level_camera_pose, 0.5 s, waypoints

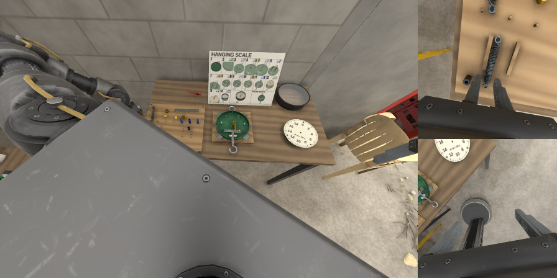R 458 316 75, 0 100 0, 83 0 -56, 110. L -336 686 371, 0 100 0, 100 0 -6, 26. Base. Head 34 63. Camera 724, 0 89 45, 100 0 0
R615579269500600500583500444110 L416672343500600500600500494026 B500500500 E500500

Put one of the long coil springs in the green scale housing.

L416677343500600500600500491026
